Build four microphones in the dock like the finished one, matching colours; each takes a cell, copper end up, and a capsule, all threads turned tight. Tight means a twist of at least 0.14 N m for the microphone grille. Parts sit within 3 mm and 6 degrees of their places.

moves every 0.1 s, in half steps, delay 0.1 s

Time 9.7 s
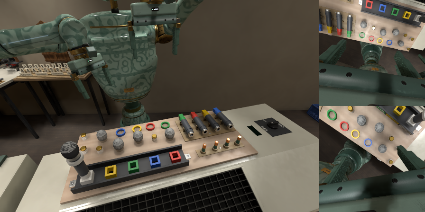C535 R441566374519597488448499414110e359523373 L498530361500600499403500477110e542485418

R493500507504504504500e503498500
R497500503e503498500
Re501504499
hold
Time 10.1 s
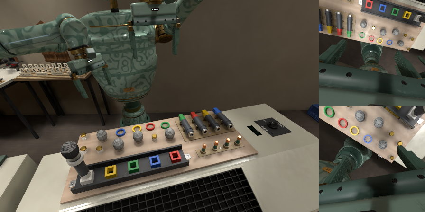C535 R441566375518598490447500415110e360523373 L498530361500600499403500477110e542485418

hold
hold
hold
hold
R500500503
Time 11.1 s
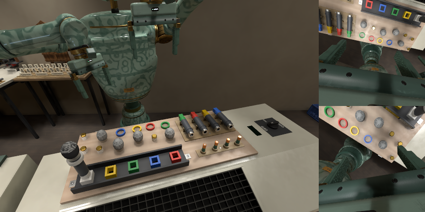C535 R441566375518598490448500415110e360523373 L498530361500600499403500477110e543485418

L538546521510500501500
L552564529513500504494
L562576532516500504500
L567580534516500504493
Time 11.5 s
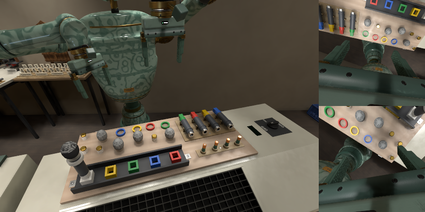C535 R441566375518598490447500415110e360523373 L507541366498600506403499477096e553492420

L567582537516500504500
L567582537516500504494
L567582537517500502500
L567582537519500503493
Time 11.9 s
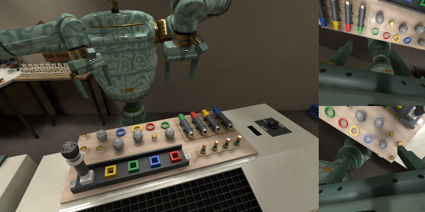C535 R441566375518598490448500415110e360523373 L521559373495598518403499477083e564503424

L565582535516500504500
L568582535516500504494
L568580535517500502500
L567580537517500502493
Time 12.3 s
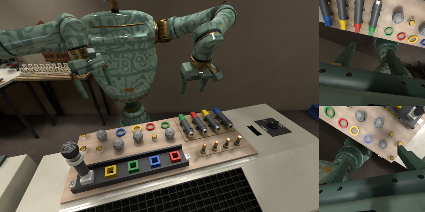C535 R441566375518598490448500415110e360523373 L536577380492595530403499477070e571514428

L565582535516500504500
L565580535516500504494
L568580535516500504500
L567580534516500504494
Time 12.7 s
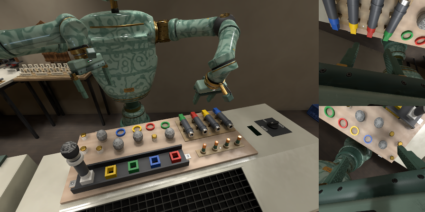C535 R441566375518598490447500415110e360523373 L550594387490590542403499477057e574524431

L562578532514500502500
L555572529513500501500
L533554517
L513536509503500500500
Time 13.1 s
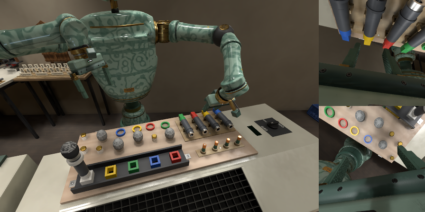C535 R441566375518598490447500415110e360523373 L563610394487585551403500477051e574534431

L503518503
L500508500
hold
hold
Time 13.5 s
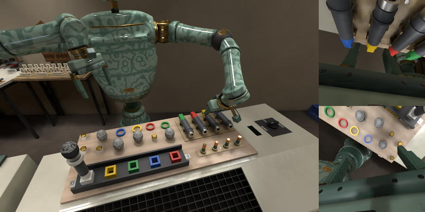C535 R441566375518598490448500415110e360523373 L563614394487585551403500477051e573535430

hold
hold
hold
L499498501
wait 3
L500510497
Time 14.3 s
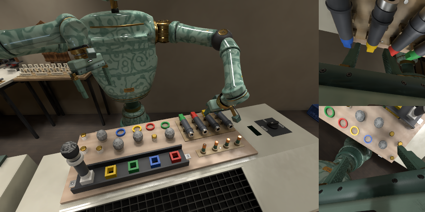C535 R441566375518598490448500415110e360523373 L563614394487585551403500477051e573535430

L500522494
L498538496497500500500
L500548497
L499542499
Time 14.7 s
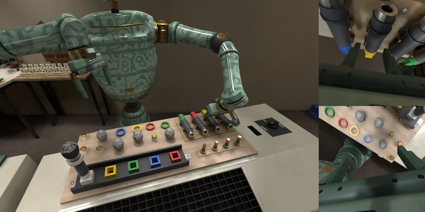C535 R441566375518598490447500415110e360523372 L563622393487585551403499476051e572540428

L499528499
L500514500
L501506501
hold
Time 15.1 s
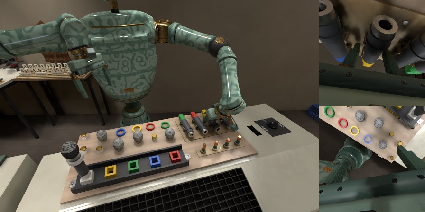C535 R441566375518598490448500415110e360523373 L563626393487585550403499476051e570542427

L500500500
L499500501500500500460
L499500501500500500460
L500498500500500500460
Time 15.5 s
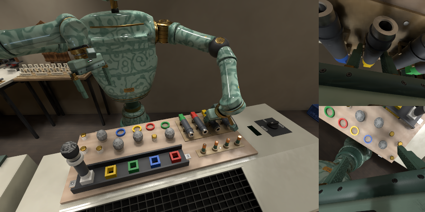C535 R441566375518598490447500415110e360523373 L563626393487585550403499476032e570542427

L500498500
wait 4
R489506498 L500484500
R474514493 L500466500
R450528484499500499500 L500436500494500497500
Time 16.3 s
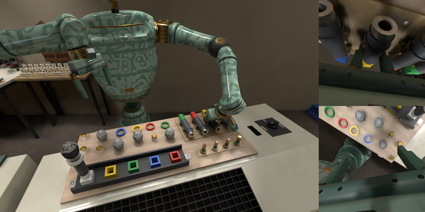C535 R438568374518598490448500415110e357524374 L563623393487586550403499477032e571541428

R428542478 L499410499489500498500
R415550474 L494396495481500497500
R412554474 L487396488477500495500
R417554473 L463416472471500493500
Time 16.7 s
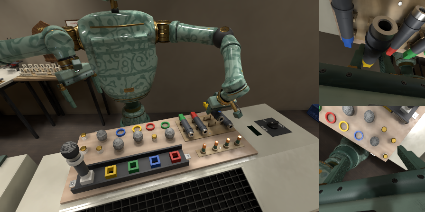C535 R422578368518598489448500415110e340533384 L562603391490592539403500477032e578529437

R425552475499502499500 L437440456467500492500e503462511
R453542484 L414472446466500493500
R478532494 L404494442466500493500
R496518499 L402506441466500493500
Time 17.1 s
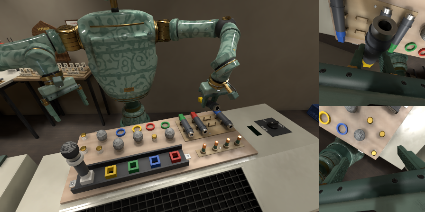C535 R411586365519597488447500415110e332537393 L548595382496598518403500477032e577524436

R500508500 L402504438466500493500
L399502438466500493500
L398502440466500493500
L400504441466500493500
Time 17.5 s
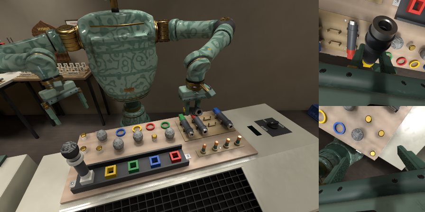C535 R411588364519598488447500415110e332537393 L528596369502600494403500477032e570524425

L401502439466500493500
L401502439466500493500
L399500438464502492500
L401500439464502492500
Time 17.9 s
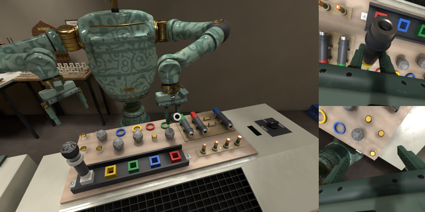C535 R411588364519598488447500415110e332537393 L507597357508595470403500476032e557525412

L400500441463500493500e414510440
L398500440464500495500
L400498441466500493500
L401498442464500492500
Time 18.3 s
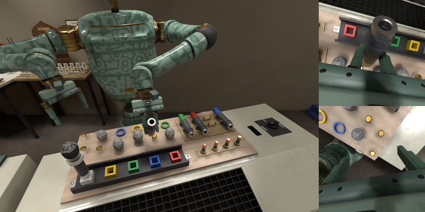C535 R411588364519598488447500415110e332537393 L486597344512584447403500477032e538528400

L401498442464502492500
L398496442464502492500e387530473
L403498444464500492500e386530483
L410510450467500492500e394540495
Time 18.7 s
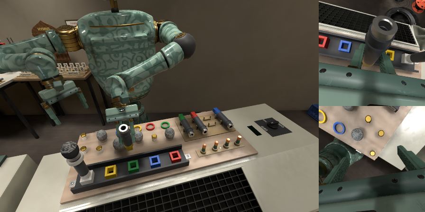C535 R411588364519598488447500415110e332538393 L465597331517568428403500477032e515535394

L424522458471500493500e404548504
L455528475480502495500
L483528492
L499518499
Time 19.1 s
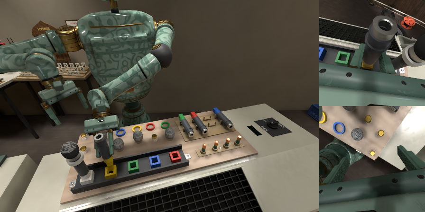C535 R411588364519598488447500415110e332538393 L452602323519554418403500477032e501543395

L501508501e500516503
L501502501499500499500
hold
hold
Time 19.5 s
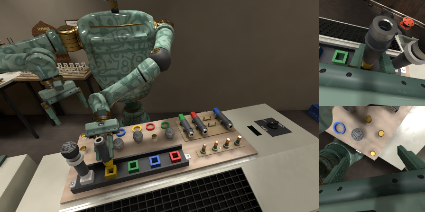C535 R411588364519597488447500415110e332538393 L452604323519553417403500477032e501545396

hold
L500500497
L501502493
L502504491499502501500
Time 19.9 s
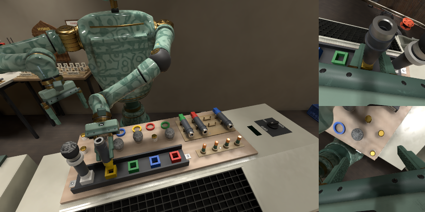C535 R411588364519598488447500415110e332538393 L452605322519553417403500477032e501545396

L502504491
L501506493499502501500
L499508499
L499510501
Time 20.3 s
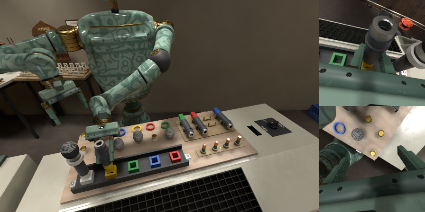C535 R411588364519598488447500415110e332538393 L452606321518552417402499479032e501546396

L500510503
L501510501
L501510501
L501510501
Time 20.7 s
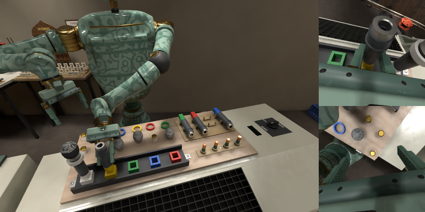C535 R411588364519598488447500415110e332538393 L452609321518552417402499479032e500548396

L500510503
L500510503
L499510501e499516504
L500510500e500518506
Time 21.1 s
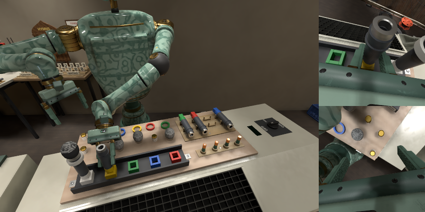C535 R411588364519598488447500415110e332538393 L452611321518552417402499479032e500551397

L501510501e503516506
L500506503
L500506503
L501506501501500499500
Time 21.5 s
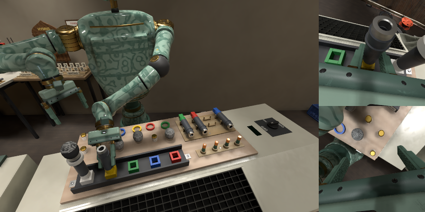C535 R411588365519597488447500415110e332538393 L452612321518552416402499479032e500553398

L500500500
hold
L501500501500500500500
hold
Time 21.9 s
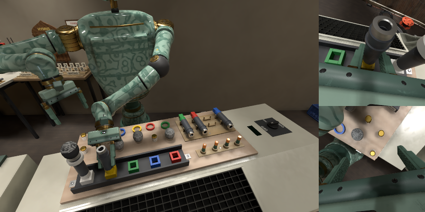C535 R411588364519598488447500415110e332538393 L452612321518552417402499479032e500553398

hold
hold
L501500501500500500517
hold
hold
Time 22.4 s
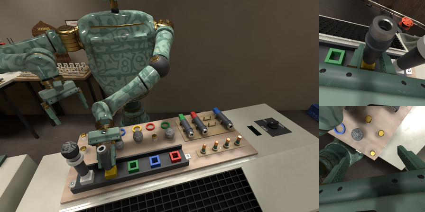C535 R411588364519597488447500415110e332538393 L452612321518552416402499479049e500553398

hold
hold
hold
R503502503500500500497 L497496506
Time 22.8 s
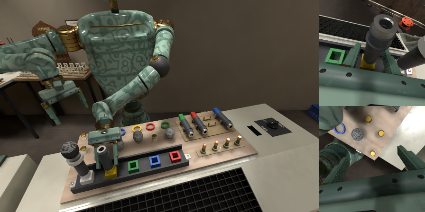C535 R411588364519597488447500415110e332538393 L452612321518552417402499479049e500553398

R512508505 L495488517
R526520510500500500493 L499478534503500500500
R545534516 L508470556507500501500
R561546523500500500490 L533472568514500502500e566476493
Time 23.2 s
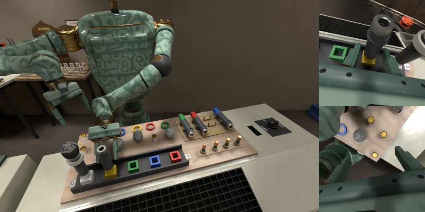C535 R416593366519598488447500415100e335540389 L452608328518554418402499479049e505551397

R571554526 L567486563523500505500e590470496
R572558528499500501490 L592500554531498507500e605470504
R575560528 L600508551534498507500e610472513
R575558528500500500491 L603508550536498508500e609472523
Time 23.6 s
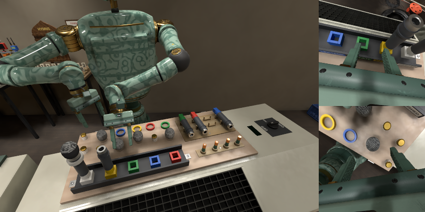C535 R434607373518598488447500415071e349550381 L471608342514572432402499479049e526545398

R574558529 L603508550536498508500e606472532
R569558528499500499492 L603506550536498508500e601472538
R562556524 L603508550534500507500e597472545
R546548518 L602506552534500507500e589476551
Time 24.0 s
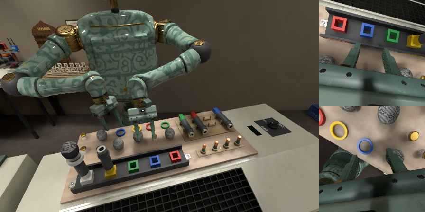C535 R446618377518598488447499415063e364560377 L490609351510586449402499478049e548539406

R525534512 L602506552536498508500
R507522504 L602506552536498508500
R500512500 L600504553536500508500
R500504500 L600502551536500508500
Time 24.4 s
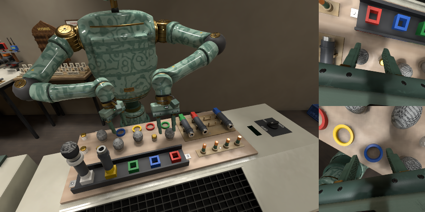C535 R450623379518598488447500415063e368564378 L511610362505596472402499478049e564536418

L600504551534498507500
L602504552534498507500
L603502553536500508500
L603500553536500508500
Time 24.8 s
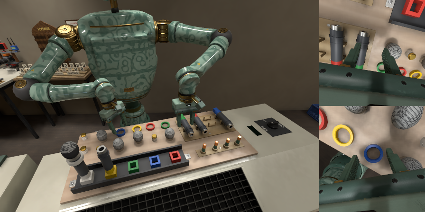C535 R450623379518598488447500415063e368564378 L533611373499600496403499477049e573534430

L600500553536500508500
L600500553536500505500
L602498552536498505500
L602498552534498507500
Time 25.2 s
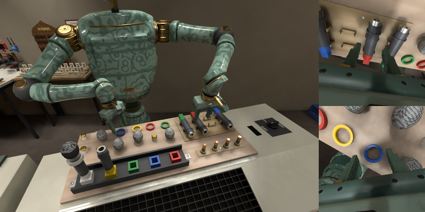C535 R450623379518598488447500415063e368564378 L554611384494597522403499477049e577533437

L602498552534500507500
L600500551534500507500
L593500547531500507500
L573506539526500504500
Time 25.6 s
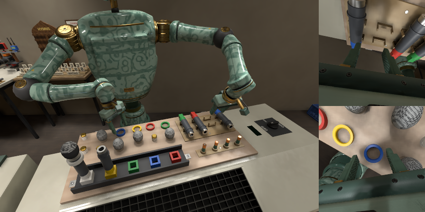C535 R450623379518598488447500415063e368564378 L574611394488589544403499476049e577535437

L541514524517500502500
L516518509
L506512503
L501504501
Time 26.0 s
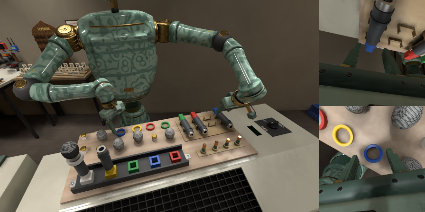C535 R450623379518598488447500415063e368564378 L580614397487585550403499476049e576538434

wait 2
L500500500
hold
L500504500
L499514499
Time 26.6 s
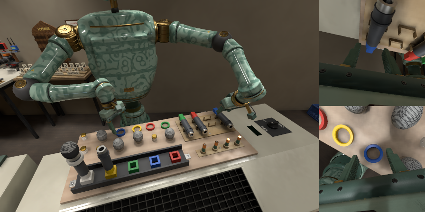C535 R450623379518598488447500415063e368564378 L580615397487586550403499476049e575538434

L499528499501502499500
L499542499
L500544500
L499534501499500499500
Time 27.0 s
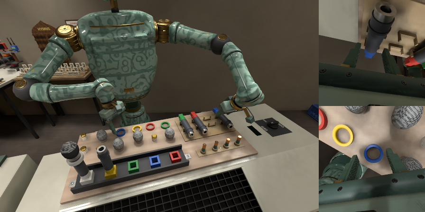C535 R450623379518598488447500415063e368564378 L580621396488585551403500477049e573543431

L499520501
L499510501
L500504500
hold
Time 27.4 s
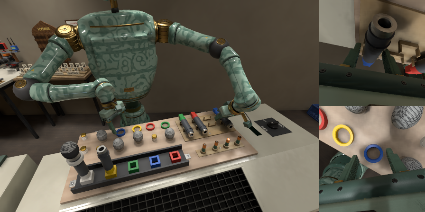C535 R450623379518598488447500415063e368564378 L580626397489585551403501477049e572545431

hold
L500498500500500500460
L500498500500500500460
L500500500500500500460
